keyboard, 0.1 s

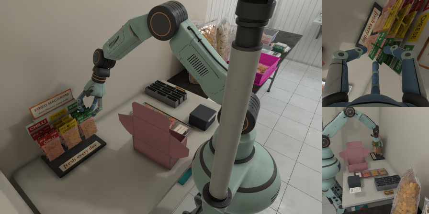R -321 618 746, -36 89 -27, -76 -11 64, 45, tips 0 -31 146, 26 15 146, -26 15 147. Base. Camera 837, 1 62 78, 100 -1 0

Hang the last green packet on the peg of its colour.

> d4 r10 w2
